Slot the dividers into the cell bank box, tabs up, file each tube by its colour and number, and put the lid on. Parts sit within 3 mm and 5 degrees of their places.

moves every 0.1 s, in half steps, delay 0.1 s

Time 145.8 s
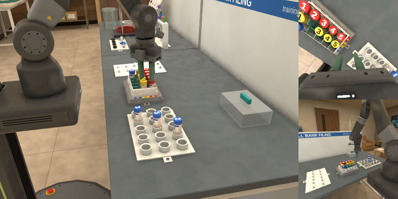C528 R496598477500600501584500445035e454456478

R553500379
R551500378
R550500380
R549500382
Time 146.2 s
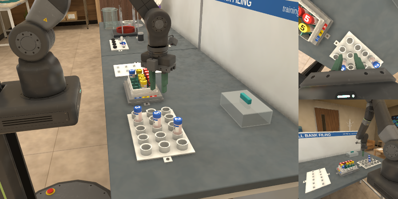C528 R507598451500600501584500445035e462458464

R547500387
R542502402
R536508420
R525524443
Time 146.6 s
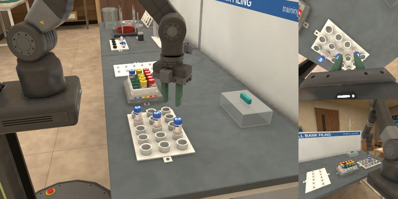C528 R517599429500600501584500445035e469462450

R515538463
R506546483
R501544494
R498530499
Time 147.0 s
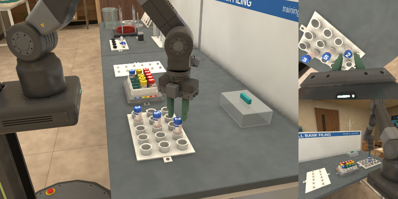C528 R520606422500600500584500445035e476469444

R497516501
hold
hold
hold
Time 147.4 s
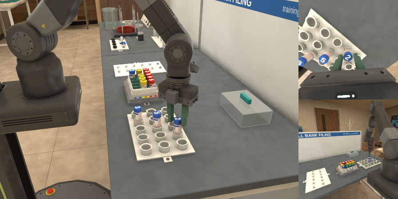C528 R520611421500600500584500445035e479472444

R499498502
hold
R498498504
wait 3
R499498502500500500486
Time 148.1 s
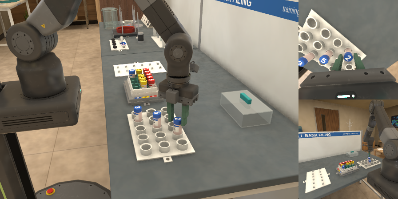C528 R520611422500600500584500445035e479472444

hold
hold
hold
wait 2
R497494501
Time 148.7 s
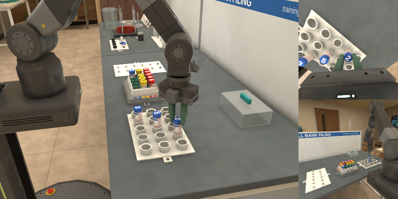C528 R520610422500600500584500445026e479472444

R497482501
R497462501
R497434501
R496412505
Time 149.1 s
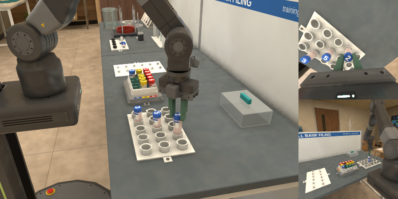C528 R520605422500600500584500445026e476469445

R490406517
R482416538
R470438568
R459462591
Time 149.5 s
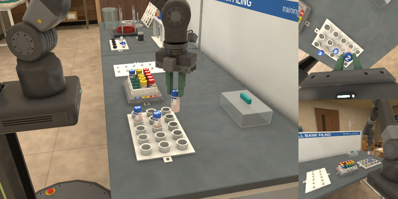C528 R518586428501600500584499445026e463458448

R451482608
R446494614
R445498616
R448500615
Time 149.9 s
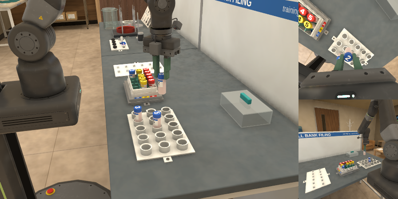C528 R507583451500600499584499445026e451452459

R447500617
R447500617
R447500617
R448500615
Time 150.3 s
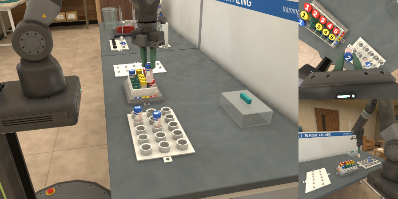C528 R496583476500600499584499445026e443449469

R448500615
R449500613
R452500606
R457500595
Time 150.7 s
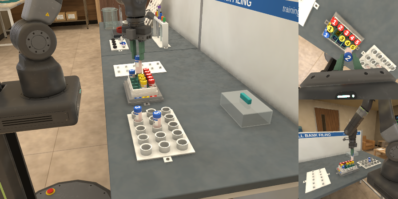C528 R485583500501600499584499445026e435449479

R467502575
R476510555
R486522533
R494530517
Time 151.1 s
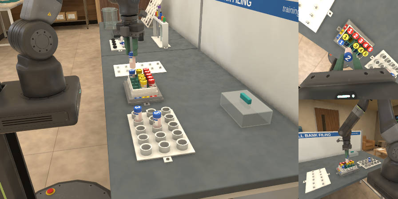C528 R478584515500600500584499445026e432450486

R497526505
R500514500
R499506497
hold
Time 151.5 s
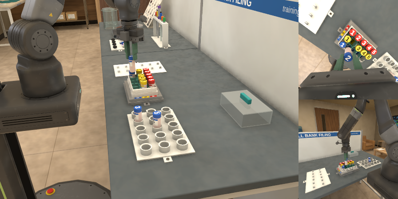C528 R478589516500600500584500445026e435452491

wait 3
R499498497
R500498496
hold
hold
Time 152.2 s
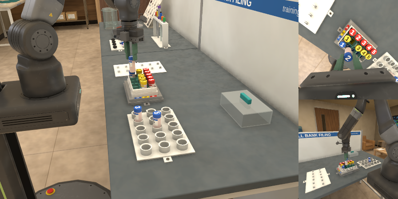C528 R478589516500600500584500445026e435452491

R500508500
R500518500
R500536500
R498552499
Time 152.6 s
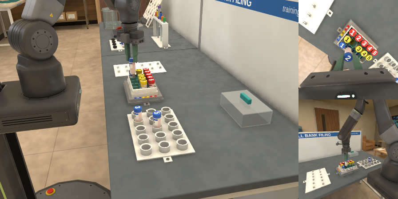C528 R478592516500600500584500445026e436453492

R498558499
R499554497
R499544497
R499534497
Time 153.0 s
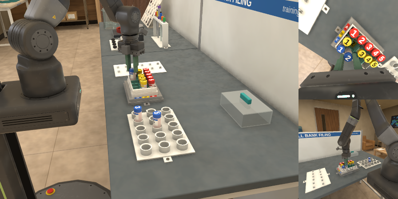C528 R478604516500600500584500445026e443460501

R499520497
R499510497
hold
hold
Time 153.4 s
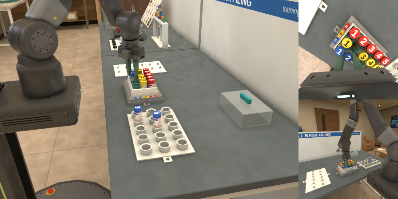C528 R478608516500600500584500445026e447463504

R498504499500500500510
R498504499500500500509
hold
hold
R501492498
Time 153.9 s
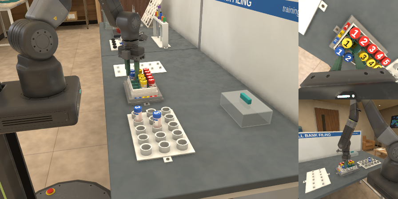C528 R478609516500600500584500445036e447463505

R501478498
R501462494
R500450487
R501454465
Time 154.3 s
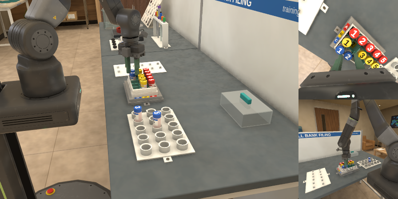C528 R478604516500600500584500445035e444461501

R506474436
R511490412
R514498391
R515498379
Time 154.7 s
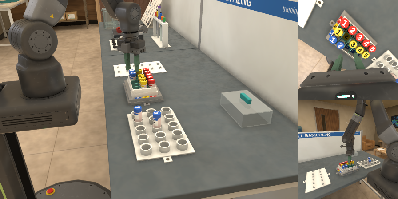C528 R479598504500600500584500445035e443455491

R514500376
R514500376
R514498376
R513498378
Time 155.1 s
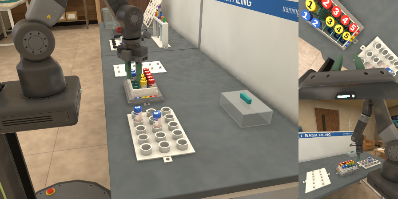C528 R482598481500600501584500445035e449453478

R514500383
R513502393
R510506409
R508518431
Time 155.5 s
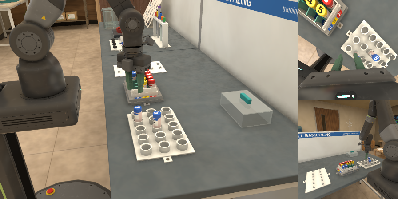C528 R486598453500600501584500445035e453453463

R506532454
R504542473
R502546487
R499538497
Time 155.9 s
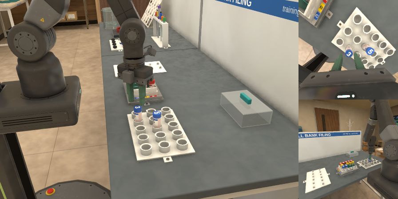C528 R487604442500600501584500445035e462458457

R499524502
R499510502
hold
R498500499
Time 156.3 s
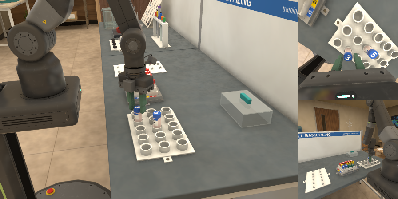C528 R487610441500600500584500445035e469462457

hold
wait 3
R496498503
hold
hold
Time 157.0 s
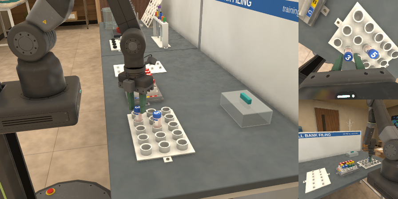C528 R487610442500600500584500445035e469462457

hold
R500500500500500500486
hold
hold
hold
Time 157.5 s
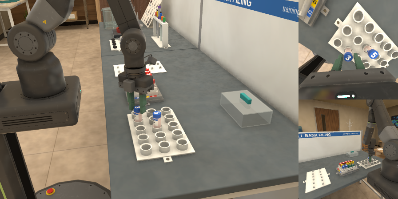C528 R487611442500600500584500445033e469463457

hold
hold
R497490501
R497476501
R497452501
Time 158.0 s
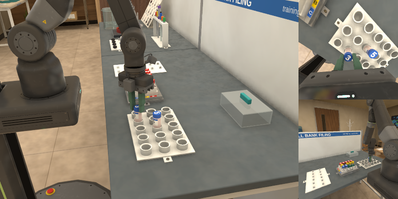C528 R487609442500600500584500445026e468462457

R497422501
R498406510
R494406526
R493424557
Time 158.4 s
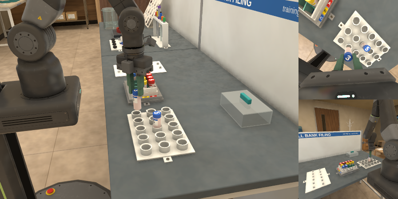C528 R487593443500600500584500445026e451452457

R489450590
R486474615
R483490625
R483498629
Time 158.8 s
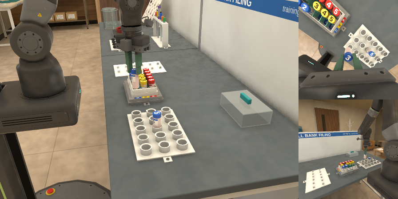C528 R485583463500600499584499445026e435446463

R484502632
R484502627
R486502619
R486502604
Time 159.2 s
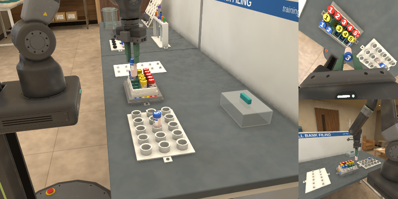C528 R481583491500600499584499445026e432447474

R489504583
R493514557
R497526534
R499530515
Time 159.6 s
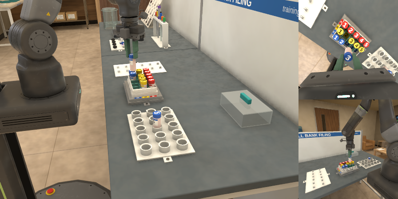C528 R479585507500600500584500445026e433449482

R500524504
R498514499
hold
hold
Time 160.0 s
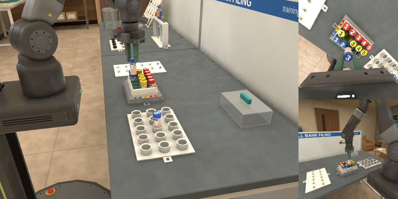C528 R479589508500600500584500445026e436451487

hold
hold
hold
R500500496
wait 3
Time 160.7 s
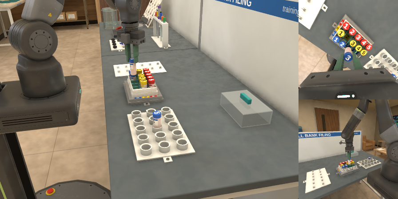C528 R479589508500600500584500445026e436451487

R500508500
R500518500
R500536500
R498552499
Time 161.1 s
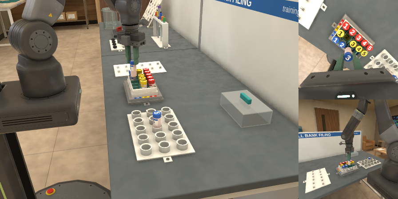C528 R479591508500600500584500445026e438452488

R498558499
R499554497
R501544498
R501534498
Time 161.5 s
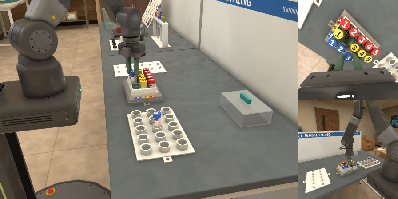C528 R479603508500600500584500445026e446459497

R498520499
R498510499
hold
hold
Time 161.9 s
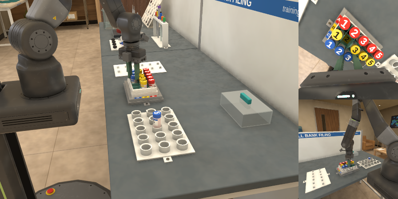C528 R479608508500600500584500445026e449462500

R498504499500500500510
R498504499500500500509
hold
hold
hold
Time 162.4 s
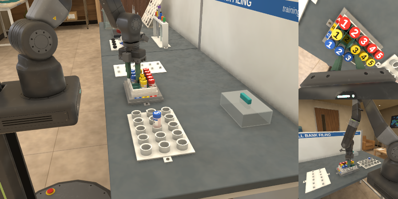C528 R479609508500600500584500445035e449462501

hold
R499490497
R499476497
R501462494
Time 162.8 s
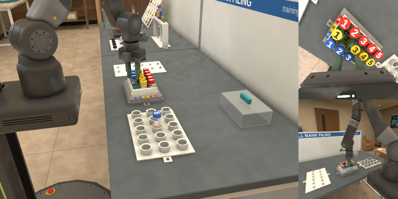C528 R479607508500600500584500445035e449462500

R502450486
R509456462
R518476433
R528492407
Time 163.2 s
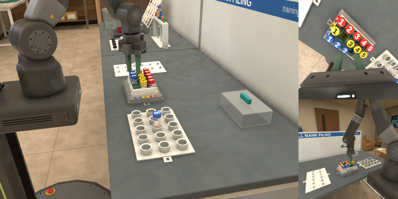C528 R481599503500600500584500445035e444456492

R534498390
R537498380
R538500377
R538500377
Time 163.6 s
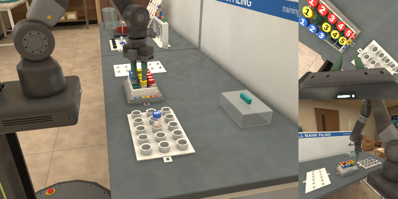C528 R489598479500600501584500445035e450455480

R536500378
R536500378
R537500380
R534502390
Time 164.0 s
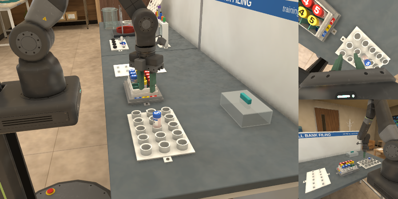C528 R497598453500600501584501445035e457456465

R528504407
R523514429
R515530450
R507542470
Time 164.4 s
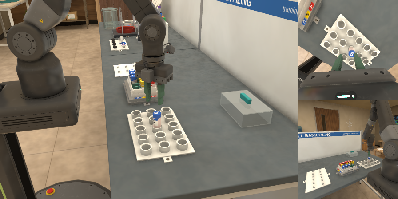C528 R502600436500600501584500445035e463459453

R504546486
R502540496
R498526499
R497512501
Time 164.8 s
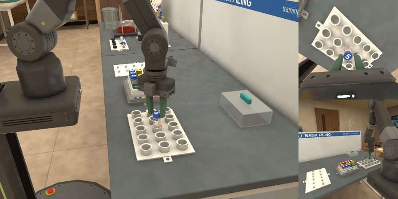C528 R504610431500600500584500445035e472465450

hold
hold
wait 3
R496498503
hold
